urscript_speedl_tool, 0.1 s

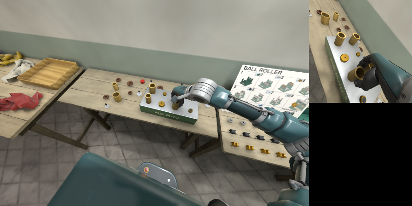R 124 475 338, 0 100 0, -35 0 94, 37, tips 14 19 124, 24 71 126, 6 71 125, -10 43 56, -22 42 51. Base. Camera 618, 0 82 57, 100 0 0

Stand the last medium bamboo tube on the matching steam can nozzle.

speedl(in_tool([0.002, 0.004, 0.025, 0.00, 0.00, 0.00]), a=5)
rq_move(155)
set_thumb([0.000, -0.021, 0.000])
set_index([0.000, 0.021, 0.001])
set_middle([0.000, 0.015, 0.000])
set_ring([0.000, 0.000, 0.000])
set_little([0.000, 0.000, 0.000])
set_base([0.000, 0.000, 0.00])
